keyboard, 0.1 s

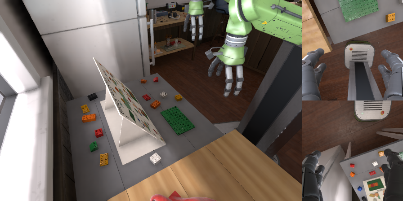R 209 271 844, 0 100 0, 12 0 -99, 126, tips 18 -74 147, 18 74 147, -18 74 147, -18 -74 147. L 258 342 478, 0 100 0, -12 0 99, 119, tips 18 68 147, 18 -68 147, -18 -68 147, -18 68 147. Base. Camera 559, -3 66 75, 100 5 0

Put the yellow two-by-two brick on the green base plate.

L> a6 f7 w9 q1 x18 thumb 0 -3 0 index 0 3 0 middle 0 3 0 ring 0 -3 0
